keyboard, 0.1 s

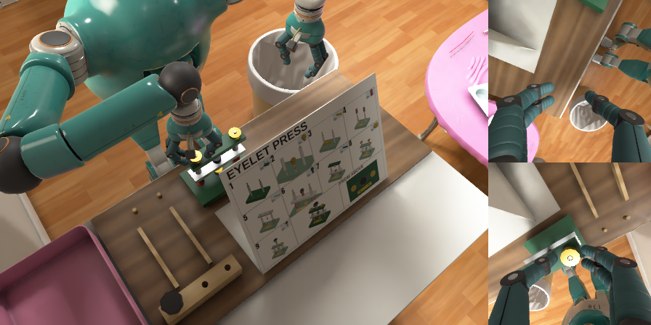R -104 729 446, 1 100 0, -99 1 -16, 35, tips 0 -27 146, 12 25 147, -12 25 147. L 137 686 680, 0 100 0, -85 0 52, 46, tips 0 32 145, 12 -31 146, -12 -31 146. Base. Camera 900, 0 86 51, 100 -1 0

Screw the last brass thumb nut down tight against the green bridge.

-
